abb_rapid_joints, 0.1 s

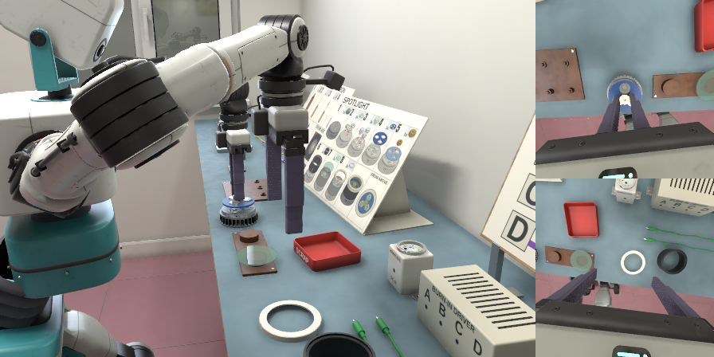R joints 147 62 -124 108 -61 100 -128, 379 -326 971, 0 0 -100, -20 -98 0, 128. L joints 107 27 -98 100 -75 87 -115, 435 82 854, 0 0 -100, -12 -99 0, 22. Torso joints 216. Base. Camera 103 -953 1243, 35 88 -31, 93 -38 -2
T_ROB_R: MoveAbsJ [147.2,62.0,-124.0,108.5,-61.2,99.6,-127.5], vmax, fine, tool0;
T_ROB_R: g_MoveTo 128.0;
T_ROB_L: MoveAbsJ [106.9,26.6,-97.7,100.2,-75.4,87.2,-114.6], vmax, fine, tool0;
T_ROB_L: g_MoveTo 22.2;
Set_torso [215.9];
Set_base [0.0,0.0,0.0];

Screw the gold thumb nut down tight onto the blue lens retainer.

T_ROB_R: MoveAbsJ [147.1,61.9,-124.1,108.4,-61.3,99.5,-127.6], vmax, fine, tool0;
T_ROB_L: MoveAbsJ [105.1,26.4,-96.8,100.1,-76.9,88.0,-141.7], vmax, fine, tool0;
T_ROB_L: g_MoveTo 13.2;
Set_base [-0.1,0.0,0.0];
